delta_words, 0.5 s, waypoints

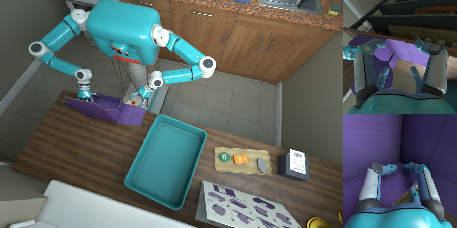R -542 952 470, -12 69 -71, -75 -54 -39, 14, tips 0 -17 121, 14 0 121, 0 10 120, -9 0 120. L -211 927 519, -63 74 -23, 69 67 25, 81, tips 0 47 123, 46 0 123, 0 -47 123, -46 0 123. Base. Camera 991, 1 91 41, 100 -1 0

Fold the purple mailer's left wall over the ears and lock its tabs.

R down 6 away 1 tipaway 1 close 14t500510495i473506481m499476481r524506480 L down 43 near 32 tipaway 0 close 1t500500500i500500500m500500500r500500500 B500500500
